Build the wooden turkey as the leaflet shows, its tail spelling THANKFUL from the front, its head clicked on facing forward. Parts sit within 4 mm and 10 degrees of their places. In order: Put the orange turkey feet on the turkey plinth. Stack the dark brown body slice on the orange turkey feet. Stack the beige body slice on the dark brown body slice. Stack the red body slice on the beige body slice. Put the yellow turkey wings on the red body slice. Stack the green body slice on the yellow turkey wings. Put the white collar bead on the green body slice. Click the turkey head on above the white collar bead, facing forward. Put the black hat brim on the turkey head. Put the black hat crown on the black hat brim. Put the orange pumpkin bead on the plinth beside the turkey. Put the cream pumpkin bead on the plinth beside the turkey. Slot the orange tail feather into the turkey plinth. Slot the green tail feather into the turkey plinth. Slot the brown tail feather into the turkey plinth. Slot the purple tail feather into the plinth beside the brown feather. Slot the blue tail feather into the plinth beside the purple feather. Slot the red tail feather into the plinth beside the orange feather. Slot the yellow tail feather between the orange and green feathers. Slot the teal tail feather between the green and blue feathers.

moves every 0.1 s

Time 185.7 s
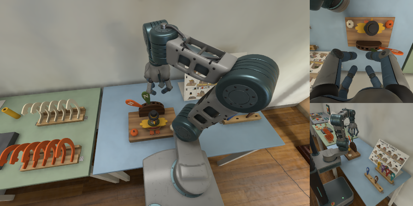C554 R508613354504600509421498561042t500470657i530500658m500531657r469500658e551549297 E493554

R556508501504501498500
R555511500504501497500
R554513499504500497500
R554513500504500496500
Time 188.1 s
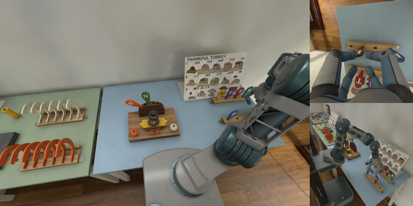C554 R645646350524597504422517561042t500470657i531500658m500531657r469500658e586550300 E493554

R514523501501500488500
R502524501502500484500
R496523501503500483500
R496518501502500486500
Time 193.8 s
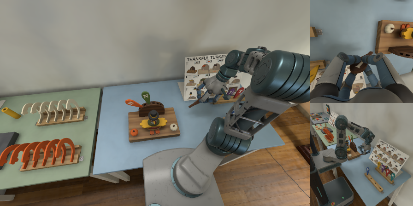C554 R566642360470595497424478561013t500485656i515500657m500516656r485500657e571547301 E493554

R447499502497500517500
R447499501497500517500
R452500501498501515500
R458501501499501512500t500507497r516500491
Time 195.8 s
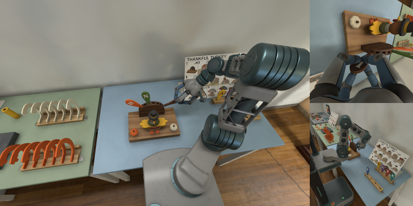C554 R535644360445584495433460563013t500485657i515500657m500516656r485500657e567548310 E493554

R494503498
R495503499
R496502500
hold
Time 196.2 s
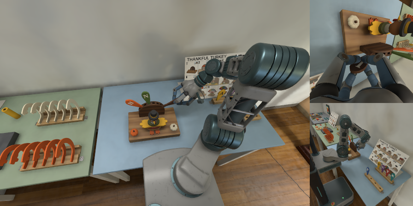C554 R533645360445584495433460562013t500485657i515500657m500516656r485500657e567548310 E493554

R499500500
hold
hold
R498501500
R496502499i485499492r516499491
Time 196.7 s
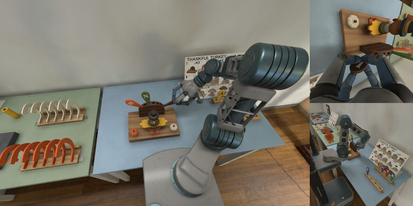C554 R532646360445584495433460562013t500485657i515500657m500516656r485500657e566548310 E493554

R493503499
R491504499
R492504499i485499492r516499491
R495503499t500505498i489499495m500491496r513499494
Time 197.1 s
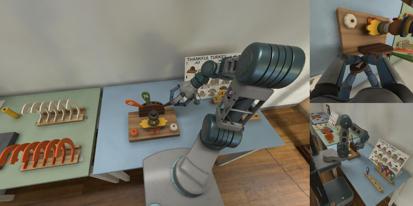C554 R529647359445584495433460562013t500485657i514500657m500516656r485500657e565548311 E493554

Rt500502499i496500498m500497499r504500498
Rt500499500i501500500m500501500r499500500
R498500500t500497500i503500500m500503500r497500500
Rt500495500i505500500m500505500r495500500
Rt500487500i514500500m500514500r486500499
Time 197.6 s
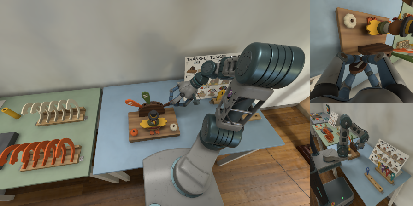C554 R528647359445584495433460562019t500481657i518500657m500519657r481500658e565548311 E493554

Rt500487500i515500500m500514500r487500499
R500500500t500492500i510500500m500508500r492500500
Ri503500500m500501500
hold
hold
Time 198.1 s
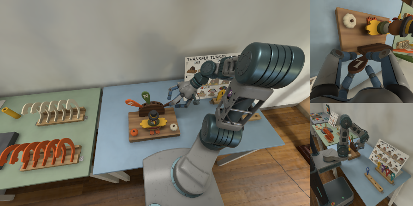C554 R528648359445584495433460562041t500470657i530500657m500529657r470500657e565548311 E493554

hold
R504498501
R510495501
R518491502
R525488504499500499500
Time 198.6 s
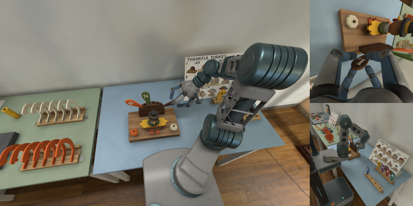C554 R532645360445584495433460562041t500470657i530500657m500529657r470500657e567548310 E493554

R530487505499499498500
R534489507499499497500
R539492510500500494500
R543496513501500491500i501500500m500501500r499500500
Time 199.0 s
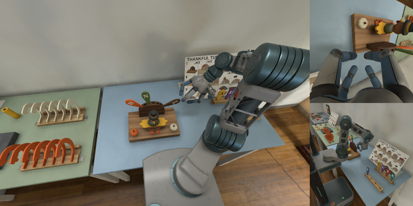C554 R547641362450586494431464562041t500470657i530500657m500529657r470500657e571548310 E493554

R546499516501500488500
R548500517502500486500
R549501517502500486500
R550501517502500486500
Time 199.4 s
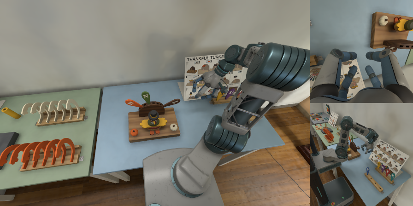C554 R568641369466594496425476562041t500470657i531500657m500530657r469500657e574549312 E493554

R550501518502500485500
R549501518502500485500
R549501518502500485500
R549502518502500484500
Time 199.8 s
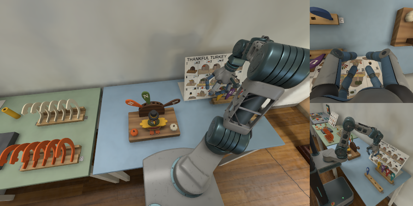C554 R590641376485599498422489561041t500470657i531500657m500530657r469500657e576551315 E493554

R549503518503500484500
R549503517503500484500
R550505516502500485500
R548507515502500485500
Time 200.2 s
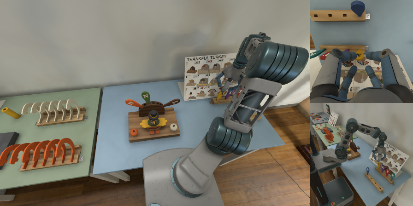C554 R612643383505600501421504561041t500470657i531500657m500530657r469500657e579554321 E493554

R542511513502500483500
R532514510503500482500
R518516506503500482500
R506517503503500481500
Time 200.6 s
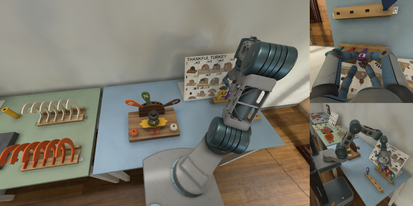C554 R627648387528596504424520562041t500470657i531500657m500530657r469500657e579556327 E493554

R498517501502500481500
R495515500502500482500
R496512500502500486500
R498507500501500491500
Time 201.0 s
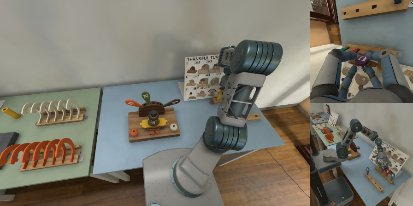C554 R627654387548588506430534563041t500470657i531500657m500530657r469500657e573557331 E493554

R498504500
R499501500500500498500
hold
R500500500
